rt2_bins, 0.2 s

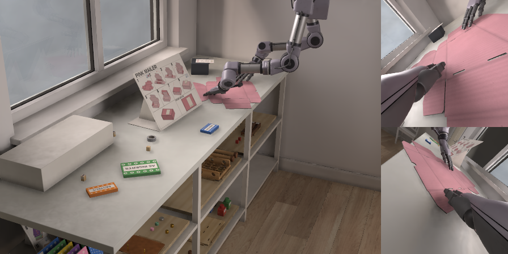R 315 -187 757, 4 3 -100, 69 72 5, 34, tips 56 104 74, 31 146 93, 5 159 94, -20 148 94, -44 120 88. L 446 206 760, 4 -4 -100, -57 82 -6, 32, tips 56 -103 74, 30 -144 96, 5 -157 98, -20 -146 96, -45 -123 84. Base. Camera 127 2822 1793, 16 -90 -41, -98 -18 1

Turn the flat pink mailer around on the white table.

0 115 115 128 129 129 136 207 128 128 128 128 128 128 128 128 129 128 127 129 128 128 128 120 114 128 128 128 127 210 128 128 128 128 129 129 128 130 130 128 128 128 128 128 128 128 128 128
